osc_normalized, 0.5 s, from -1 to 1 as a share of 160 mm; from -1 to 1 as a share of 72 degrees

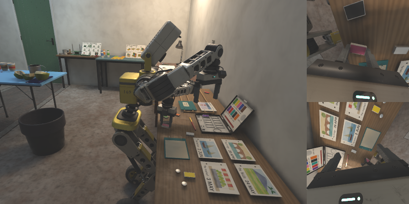R 349 -310 308, 0 0 -100, -83 -56 0, 110. L 177 -111 44, 0 -1 -100, 94 -33 0, 46. Base. Camera 164 -1102 596, -7 92 -38, 100 9 4

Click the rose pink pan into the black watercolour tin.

[0.000, 0.000, 0.000, 0.000, 0.000, 0.000, -1.00, 0.558, 0.249, 0.189, -0.002, -0.001, 0.078, 0.35, 0.000, 0.000, 0.000]
